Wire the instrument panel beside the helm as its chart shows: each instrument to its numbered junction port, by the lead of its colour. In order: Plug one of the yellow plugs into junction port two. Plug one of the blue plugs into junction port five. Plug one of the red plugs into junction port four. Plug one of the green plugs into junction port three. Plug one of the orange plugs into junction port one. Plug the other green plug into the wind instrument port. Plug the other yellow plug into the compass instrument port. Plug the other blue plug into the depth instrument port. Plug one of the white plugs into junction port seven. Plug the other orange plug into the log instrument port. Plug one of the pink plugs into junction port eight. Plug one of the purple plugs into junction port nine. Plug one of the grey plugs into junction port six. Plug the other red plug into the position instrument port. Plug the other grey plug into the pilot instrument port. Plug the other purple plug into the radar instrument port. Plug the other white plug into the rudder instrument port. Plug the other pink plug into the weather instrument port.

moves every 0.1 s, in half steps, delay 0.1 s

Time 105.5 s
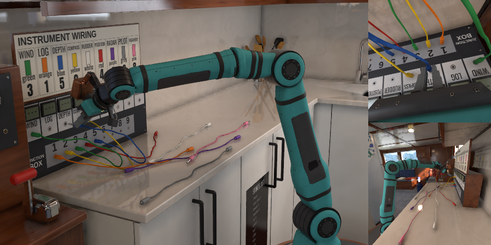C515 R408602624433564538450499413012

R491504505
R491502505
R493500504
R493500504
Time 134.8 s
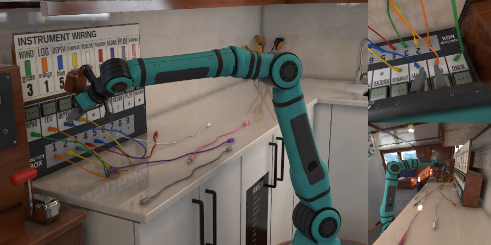C515 R408594613430564533457500410023

R593514543500456500500
R588518539500454500500
R588520538500454500500
R588520539500454500500
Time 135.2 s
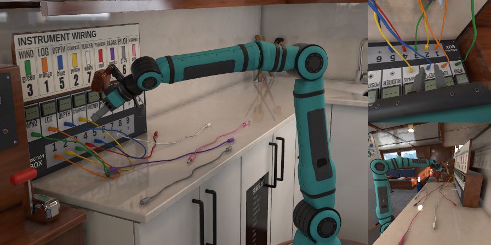C515 R424596621424564514483500402023

R588520537500454498500
R587520537500454498500
R587522537500454498500
R587522537500454500500
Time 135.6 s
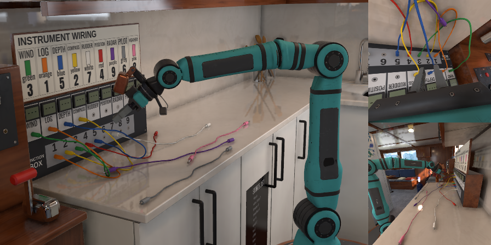C515 R439600628423564492511500401023

R587522538500454500500
R588520536500454500500
R587520536501452498500
R587518535501452498500
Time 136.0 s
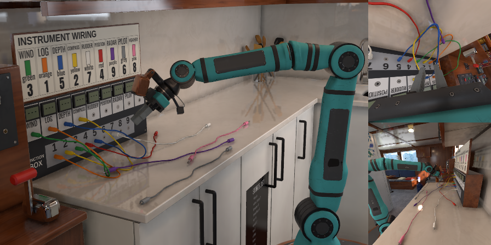C515 R454604636428564471537500407023

R586520537500452500500
R587520537500452500500
R588520538500452500500
R587522538501452498500
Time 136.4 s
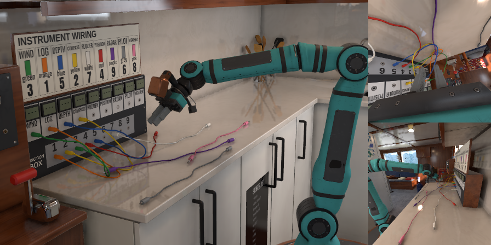C515 R469607643439563452562501421023

R588522540501454499500
R590522542500454497500
R593524543502454496500
R597526546502456496500
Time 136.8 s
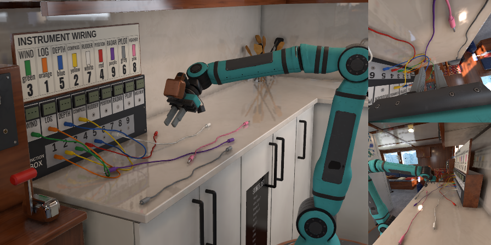C515 R484611650454563438581501441023

R601526548501462497500
R595524546501472497500
R583522540501480497500
R564518529
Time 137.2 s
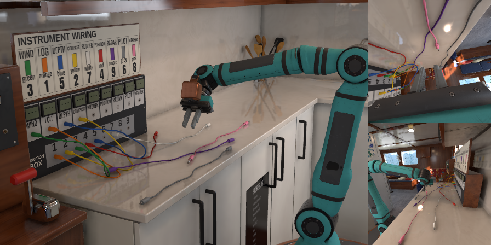C515 R500615658469563429592502461023

R547514520
R528508511
hold
R505500502
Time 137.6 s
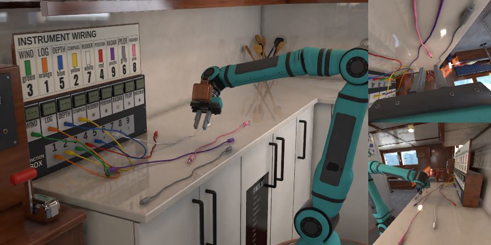C515 R509617662473563428594501465023

hold
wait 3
R503500501
hold
hold
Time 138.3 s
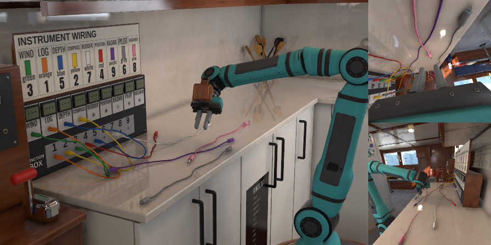C515 R510617663473564428594501466023

hold
R498506490
R494512477500498500500
R488522462
R483528449500496500500
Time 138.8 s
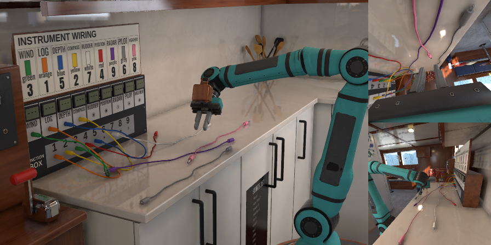C515 R509618662474564428594500466023

R479538435500494500500
R473544425500490500500
R474550422500490500500
R474552426500492500500
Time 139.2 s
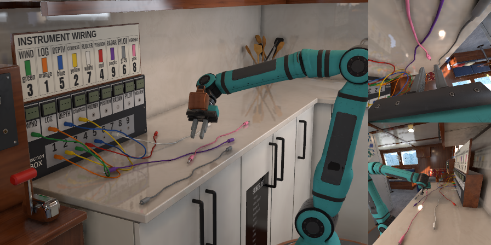C515 R505624651476564427595500469023

R480554441500494500500
R488550458
R493542475
R498532486
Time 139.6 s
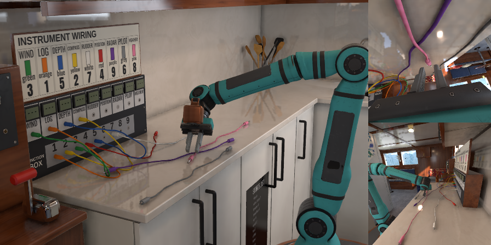C515 R501634641480564426596500473023

R500518494
hold
hold
R502500499500500500477
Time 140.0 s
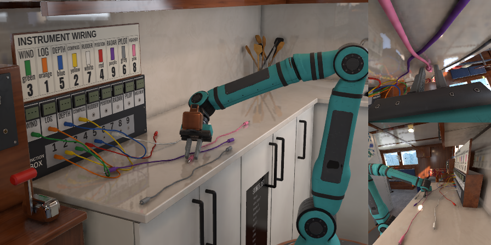C515 R500638639480564426596500474023

hold
R501500498
hold
hold
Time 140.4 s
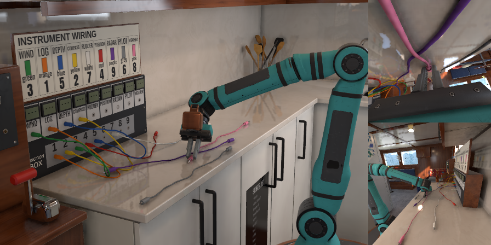C515 R500638639480564426596500474012

hold
R502486501
R498470509
R487450522500506500500
R474444532500512500500
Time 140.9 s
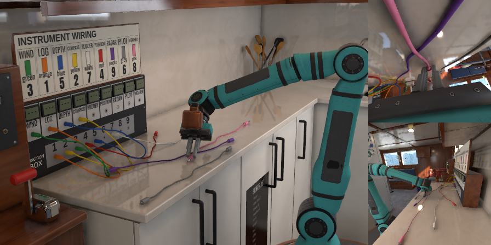C515 R500636639480564426596500474012

R463450539500526500500
R456462541500536500500
R456476538501544502500
R458484535501548502500
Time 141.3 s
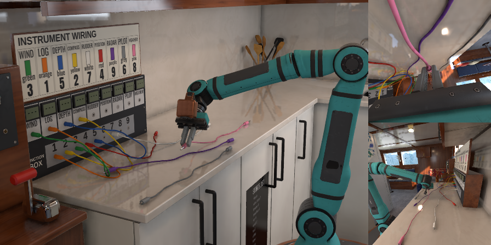C515 R494627646471564429592499462012

R462490532501550502500
R464492533501550502500
R464492532501550502500
R462494533501550502500
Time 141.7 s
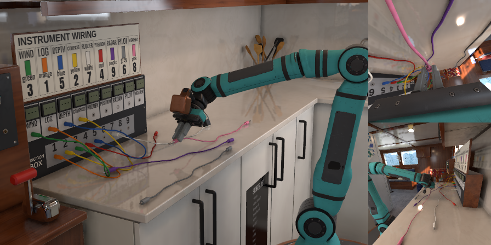C515 R487625652452564440578499437012

R461494531501550501500
R463494531501550501500
R462492532502548501500
R464492531502548501500
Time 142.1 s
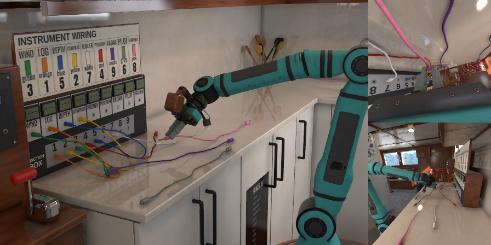C515 R480624658437564457556500417012

R463492532502550501500
R463492531501550503500
R464492531501550503500
R465494531502550501500
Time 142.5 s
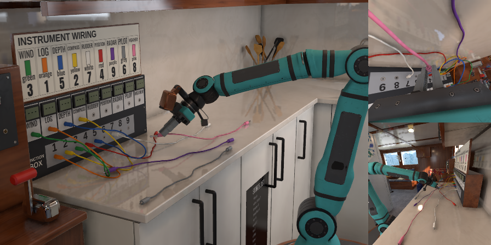C515 R473623664427565477529500404012

R464494531500550500500
R465492531500548500500
R464494529500548502500
R466494528502548500500
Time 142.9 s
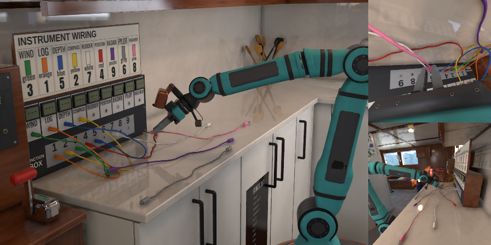C515 R466622671424565499500499400012

R464496527502548502500
R462496528502548500500
R456502534502548502500
R449506538501546502500
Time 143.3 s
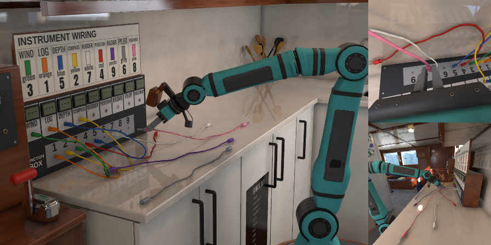C515 R460621676427565521472500404012

R444518540501536502500
R442528537500522500500
R449530531502510499500
R461522524
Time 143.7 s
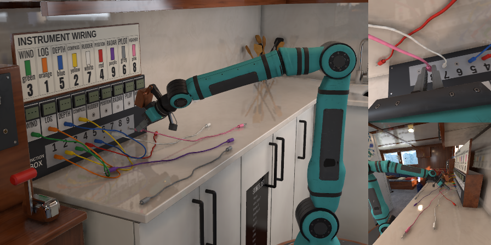C515 R450623683433564537451500413012

R477512513
hold
hold
hold
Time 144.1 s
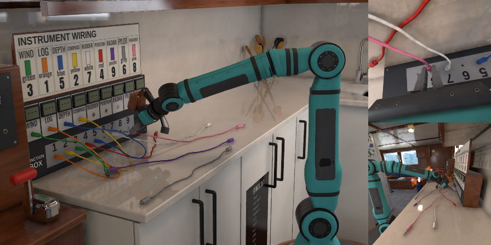C515 R444626687434564539450500414012

hold
hold
R502500496
R501500495
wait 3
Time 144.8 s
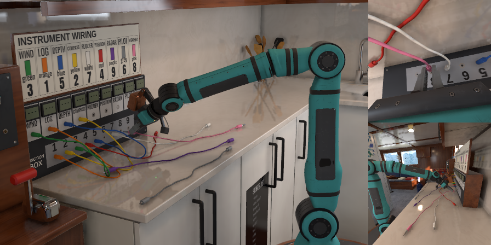C515 R444626687434564539450501413012

hold
R500502500502500503500
R497502502504500507500
R494504506506500510500
R491504505506500510500
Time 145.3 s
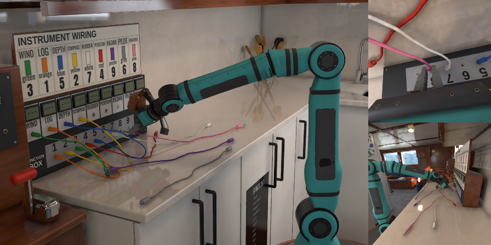C515 R444626687432562540450501413012

R491504505
R490502503
R491500505
R491500505
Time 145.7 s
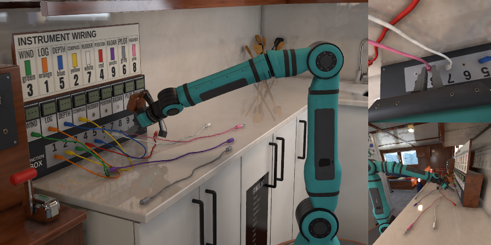C515 R442627688430559541450500413012

R491500505
R491500505
R491500505
R491500505
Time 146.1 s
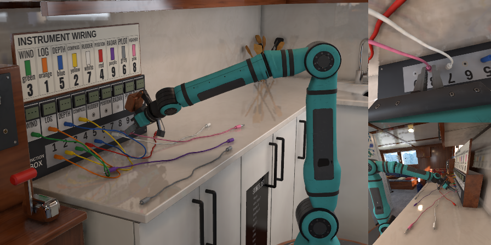C515 R440627690430559541450500413012

R489502504
R489502504
R487502505
R488502507501500502500
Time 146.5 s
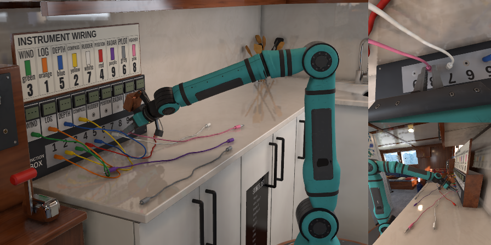C515 R438627691430559541450500414012

R486502508
R483502507
R482502508
R483502507
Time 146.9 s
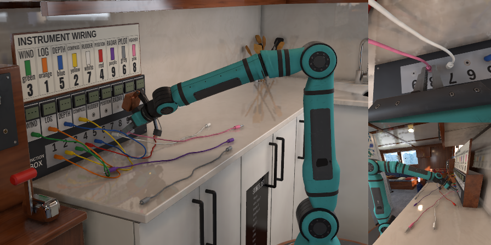C515 R437627691430559541450500414012

R488502507
hold
R493502504
hold
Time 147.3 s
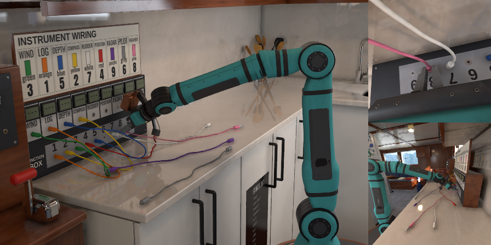C515 R436627692430559541450500414012

hold
R497502499
R501502497501500502514
R503502498501500502511
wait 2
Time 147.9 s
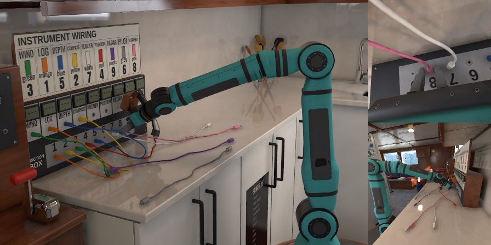C515 R435627693430559541450500414023

hold
R502500496
hold
hold
R512490493
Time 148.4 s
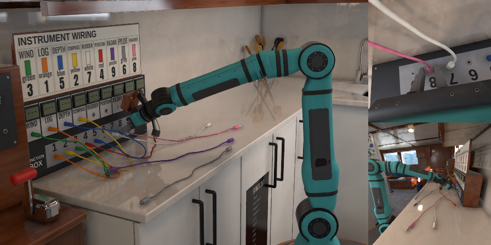C515 R436627692430558541450500414023

R526480485
R545468478500502500500
R564464474500506500500
R583468475500516500500
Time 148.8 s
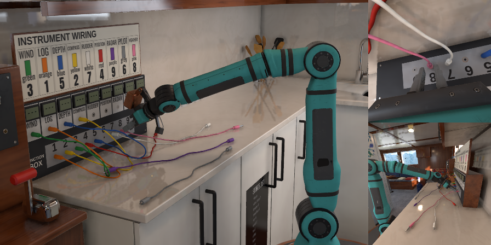C515 R440624690430558541449500414023

R597472479499528498500
R596484484499538498500
R589494492499544498500
R579504497499546498500
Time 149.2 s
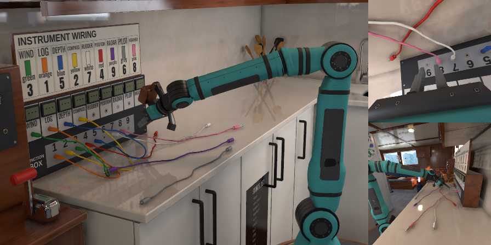C515 R456619687438559552436500423023

R574506498499548499500
R574508499497548497500
R572508498497548497500
R574508500498548496500
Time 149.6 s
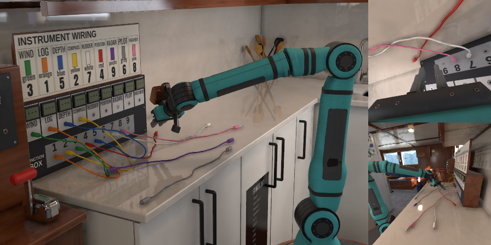C515 R469620687455560566417499444023

R574508499499548497500
R572508500499550497500
R572508499498550499500
R573508498499548497500
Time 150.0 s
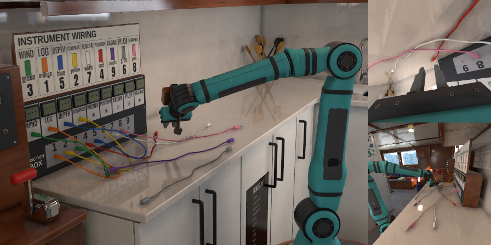C515 R482621688476561576405499470023

R573508497499548498500
R574508498498548498500
R573508497498550500500
R574508498498548500500
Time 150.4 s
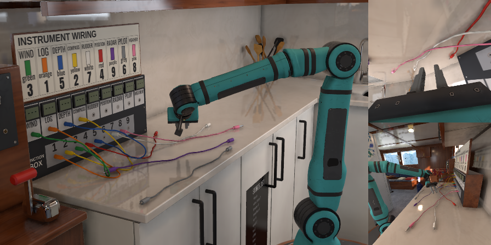C515 R494622688498562579400499498023

R574508497498548498500
R574508497498548498500
R574508496498550498500
R573508497498550499500
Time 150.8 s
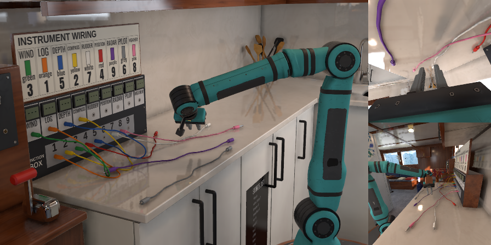C515 R507624688520563575404499526023

R575508498497548499500
R578508497498546501500
R585508497498544501500
R588510496498538501500
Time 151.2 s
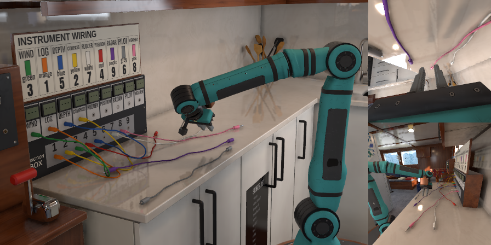C515 R520625688540564566415499552023

R582508497497530499500
R568508497499518498500
R552504497
R530504498500504500500
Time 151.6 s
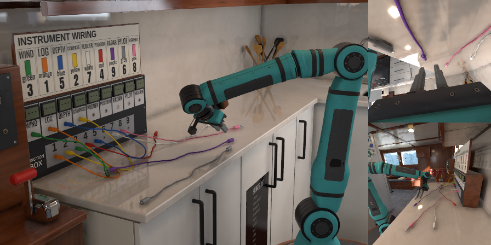C515 R533626687550564558424500565023

hold
R505500496
hold
hold
hold
